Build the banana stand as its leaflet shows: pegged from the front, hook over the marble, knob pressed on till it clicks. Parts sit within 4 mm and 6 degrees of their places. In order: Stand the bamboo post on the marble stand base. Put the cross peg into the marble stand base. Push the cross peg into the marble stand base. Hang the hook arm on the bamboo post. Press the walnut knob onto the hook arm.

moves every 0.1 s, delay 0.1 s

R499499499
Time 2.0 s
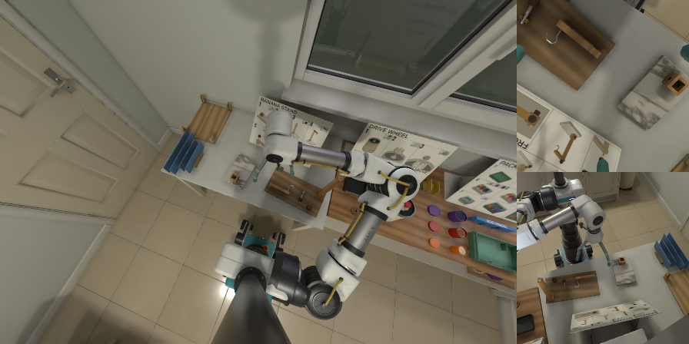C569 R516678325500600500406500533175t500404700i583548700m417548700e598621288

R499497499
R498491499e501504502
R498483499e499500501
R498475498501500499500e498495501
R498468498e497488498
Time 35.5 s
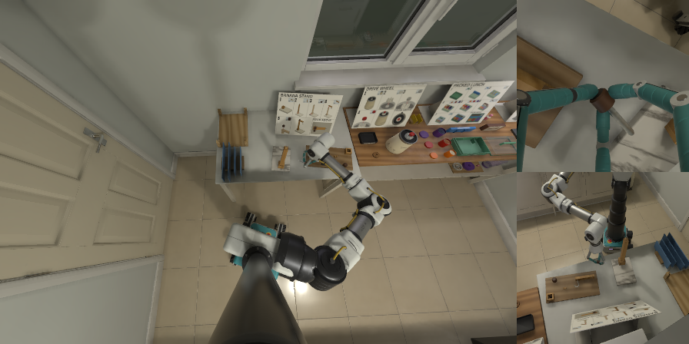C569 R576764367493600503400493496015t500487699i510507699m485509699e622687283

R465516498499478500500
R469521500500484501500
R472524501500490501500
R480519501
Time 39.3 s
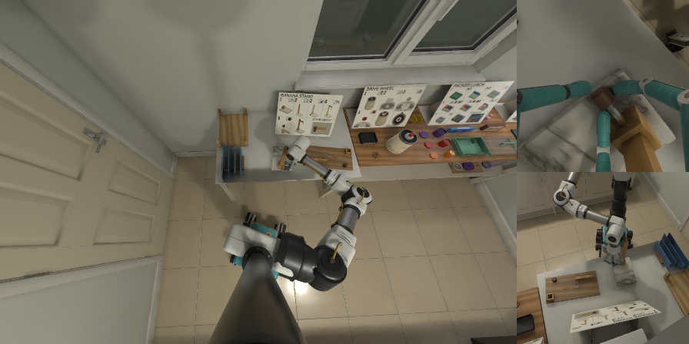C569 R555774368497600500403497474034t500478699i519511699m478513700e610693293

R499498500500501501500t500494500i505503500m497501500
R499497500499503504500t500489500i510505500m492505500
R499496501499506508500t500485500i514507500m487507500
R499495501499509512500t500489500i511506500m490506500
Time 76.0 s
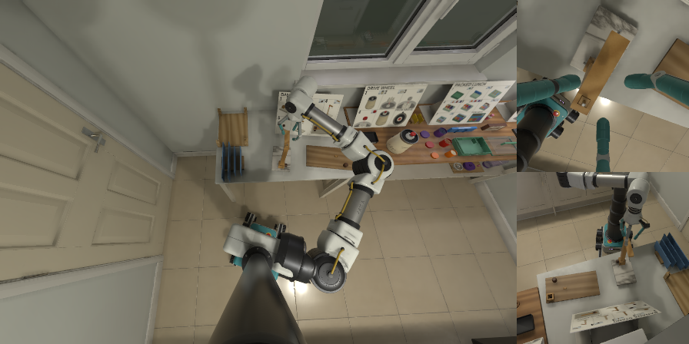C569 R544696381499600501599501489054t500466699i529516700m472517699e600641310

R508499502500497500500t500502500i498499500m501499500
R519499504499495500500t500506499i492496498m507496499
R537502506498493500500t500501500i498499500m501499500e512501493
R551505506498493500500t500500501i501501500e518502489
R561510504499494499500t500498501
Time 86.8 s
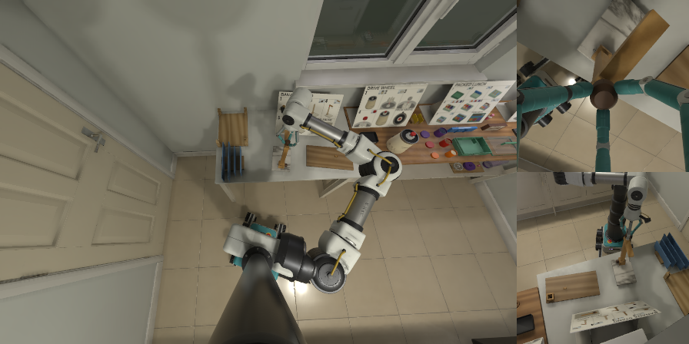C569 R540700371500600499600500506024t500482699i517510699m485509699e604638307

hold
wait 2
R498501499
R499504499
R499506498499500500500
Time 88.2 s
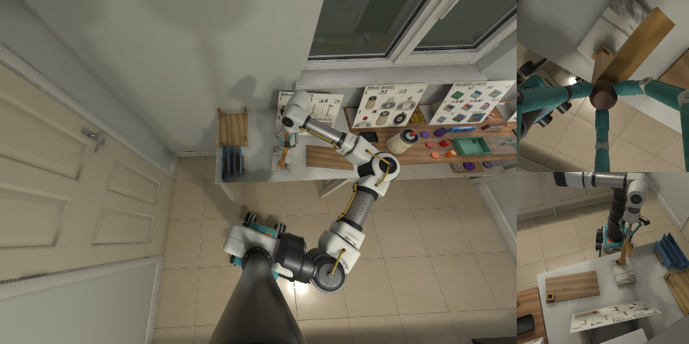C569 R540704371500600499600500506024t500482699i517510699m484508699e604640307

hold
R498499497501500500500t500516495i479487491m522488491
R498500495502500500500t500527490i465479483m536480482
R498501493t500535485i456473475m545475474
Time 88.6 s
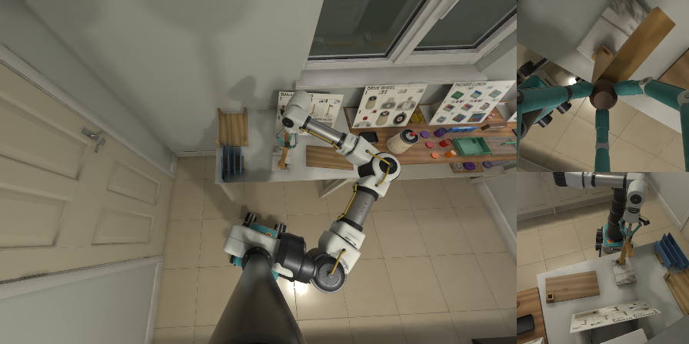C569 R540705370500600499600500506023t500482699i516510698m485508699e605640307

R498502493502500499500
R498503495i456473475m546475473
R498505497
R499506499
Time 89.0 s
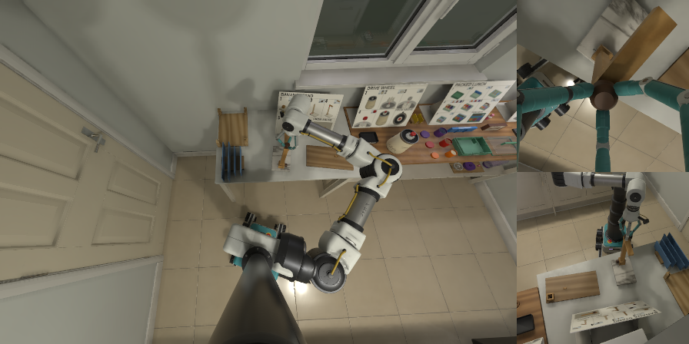C569 R540705369501600501600499506022t500483698i516510698m485509699e606641306

R499508499
R499510500
R499511499
R499512499
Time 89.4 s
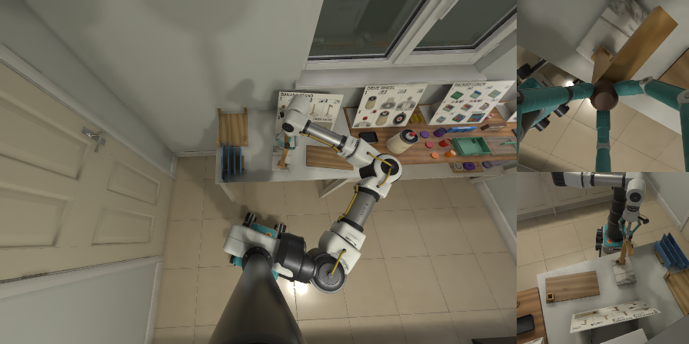C569 R540707370501600502600499506022t500484698i518508698m487510698e606641307

R499511500m543473474
R499510499i453477475m541471475
hold
hold
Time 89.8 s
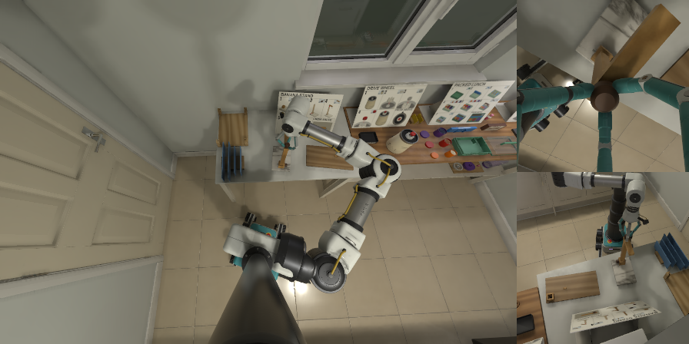C569 R540707370501600502600499506022t500484698i518508698m487510698e606642307

R499504499t500532486i458478478m539475478
R499501499t500526490i464482484m532479484
R499499499499499500500t500522492i469485487m528481487
R499498499500497500500t500519494i472487489m524483489
R499497499500496500500t500517495i475488491m522484491
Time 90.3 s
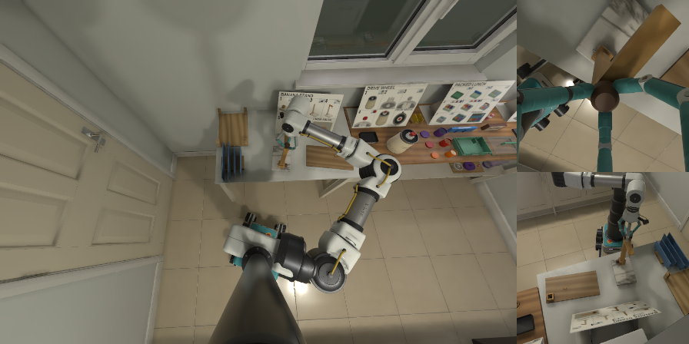C569 R540707369501600501600499507023t500484698i518508699m487510698e606642307

R499497499500496500500t500515495i477489491m520485491
R499497499500496500500t500515495i479490492m519487492
R499496499500496500500t500514496i480490493m519488492
R498495499500496500500t500513496i481490493m518489493
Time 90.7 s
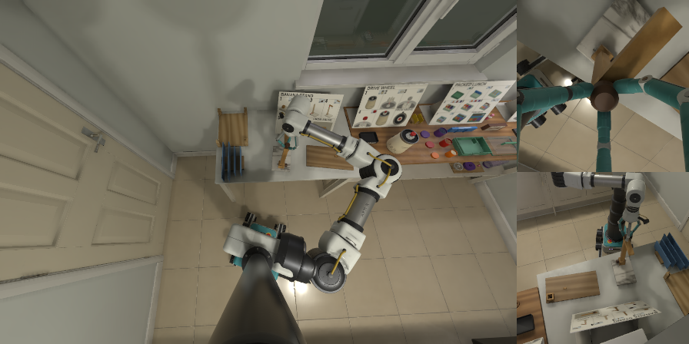C569 R540706369501600501599499512023t500483698i518509699m486510699e607642306

R498495499500496500500
R498496500500496500500i482491493
hold
R498496499t500513496i483490494m518490493
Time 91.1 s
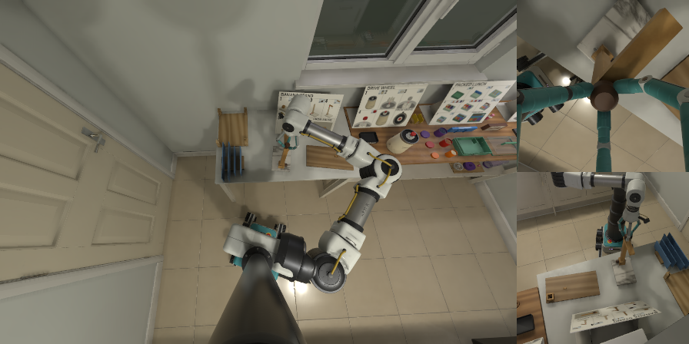C569 R540706369500600501599499516024t500483698i518509699m486510699e606642306

hold
Rt500512496
R499496499
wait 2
R498498499
R498499499
R498500499i484489494m518491493
R499501499t500509497i488492495m514493495
Rt500503500i496497499m505498499
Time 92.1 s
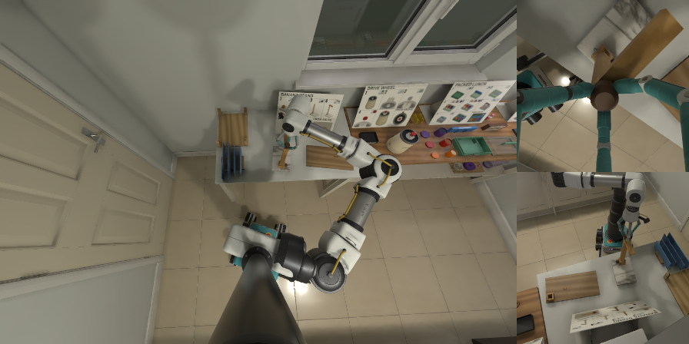C569 R540706369500600501599499517024t500482698i519509699m486510699e606642306

Rt500499500i500501500m499500500
Rt500499500i501501500
Rt500498500i501501500m499501500
Rt500498500i502501500m498501500
Rt500494500i504503500m493504500
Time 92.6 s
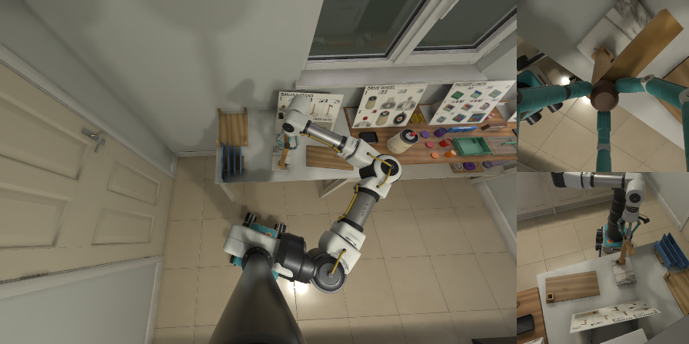C569 R540706369500600501599499517029t500480699i520510699m484511699e607642306

Rt500493500i504503500m492504500
R498499499i503503500m494502500
Rt500497501
R498498499
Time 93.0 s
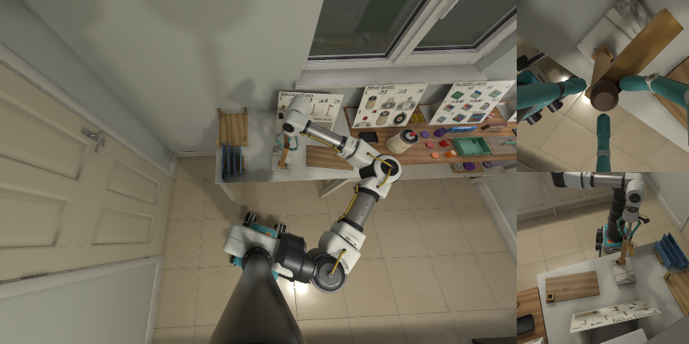C569 R540706369500600501599499517043t500472699i525514700m476514700e607642306

R498491499
R499481499e499488499
R499469499
R498460499
R498458499
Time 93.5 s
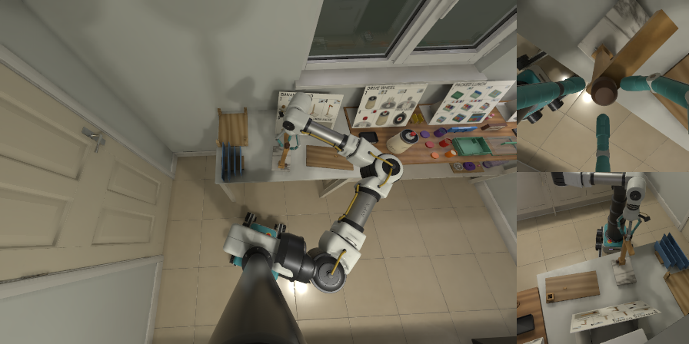C569 R540700369500600501599499517044t500472700i525514700m476514700e606638306

R498461499
R498469500
R499478499
hold
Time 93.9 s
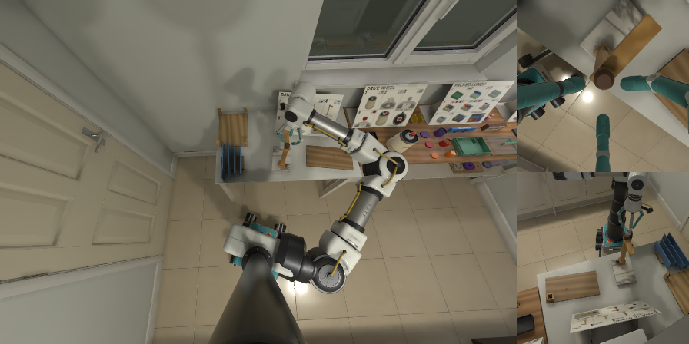C569 R540688369500600501599499517044t500472700i525514700m476514700e605632306

R498494499
hold
hold
hold
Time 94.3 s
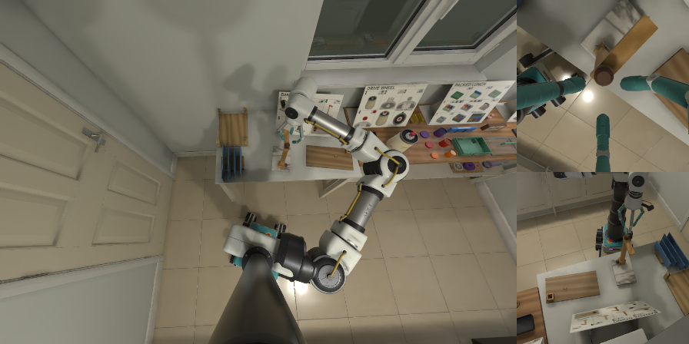C569 R540687369500600501599500517044t500472700i525514700m476514700e604632306

hold
hold
hold
hold
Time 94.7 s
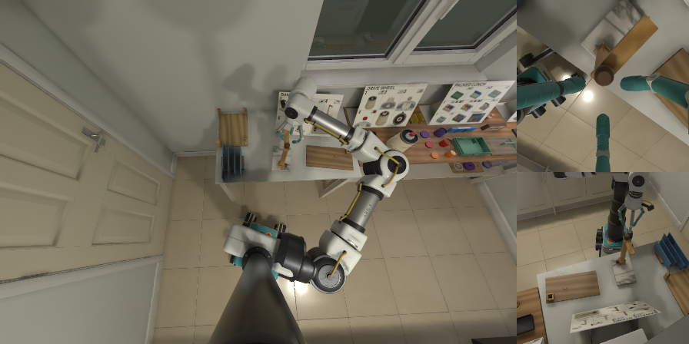C569 R540687369500600501599499517044t500472700i525514700m476514700e604632306

hold
hold
hold
hold
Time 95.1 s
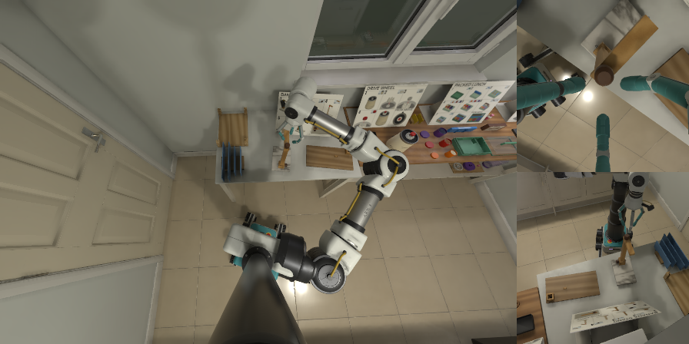C569 R540687369500600501599499517044t500472700i525514700m476514700e604632306

done
